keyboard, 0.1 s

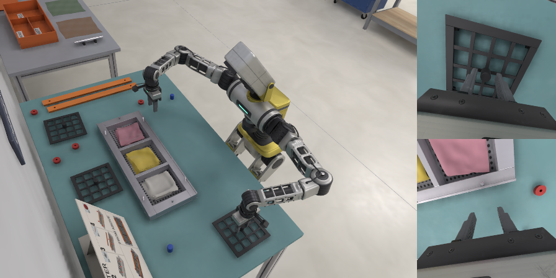R -186 1145 1282, 0 100 0, -55 0 84, 48. L 259 1231 658, 0 100 0, -82 0 -57, 40. Base. Camera 1267, 7 73 68, 100 -9 0

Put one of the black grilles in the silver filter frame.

L> f2
